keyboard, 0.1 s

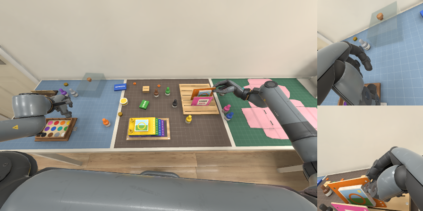R 319 515 455, -91 42 2, -1 -7 100, 0, tips 17 43 122, 24 57 124, 6 56 124, -13 41 59. L -441 509 312, 0 100 -1, 47 -1 -88, 15, tips 18 -24 107, 26 -68 109, 6 -44 75, -13 -40 66. Base. Head 4 56. Camera 641, 0 83 56, 100 0 0

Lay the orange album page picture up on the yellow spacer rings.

R> r17
